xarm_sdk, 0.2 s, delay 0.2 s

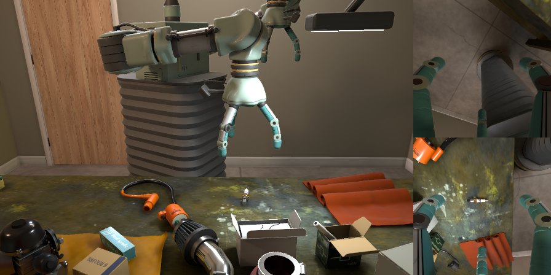R 539 -392 1001, 0 0 -100, 15 99 0, 135, tips 0 -75 147, 65 37 147, -65 37 147. L 453 -18 1161, 0 -3 -100, 0 -100 3, 134, tips 0 75 147, 65 -37 147, -65 -37 147. Camera 846 -996 1240, -53 78 -32, 83 55 -2
right.set_servo_cartesian([538.9, -392.3, 1001.0, -179.9, 0.0, 171.4])
right.set_gripper_position(805)
right.move_thumb(0.0, -75.5, 147.0)
right.move_index(65.2, 37.4, 147.2)
right.move_middle(-65.2, 37.4, 147.2)
left.set_servo_cartesian([453.0, -18.0, 1160.9, 178.6, 0.0, 0.1])
left.set_gripper_position(801)
left.move_thumb(0.0, 75.1, 147.0)
left.move_index(64.8, -37.5, 147.1)
left.move_middle(-64.8, -37.5, 147.1)

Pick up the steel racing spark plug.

right.set_servo_cartesian([538.5, -391.8, 992.6, -179.9, 0.0, 171.4])
right.set_gripper_position(632)
right.move_thumb(0.0, -64.2, 146.8)
right.move_index(49.4, 29.1, 147.0)
right.move_middle(-49.4, 29.1, 147.0)
left.set_servo_cartesian([458.9, -77.0, 1123.8, 161.5, -1.7, -0.3])
left.set_gripper_position(625)
left.move_thumb(0.0, 64.1, 146.9)
left.move_index(49.5, -28.4, 146.9)
left.move_middle(-49.5, -28.4, 146.9)
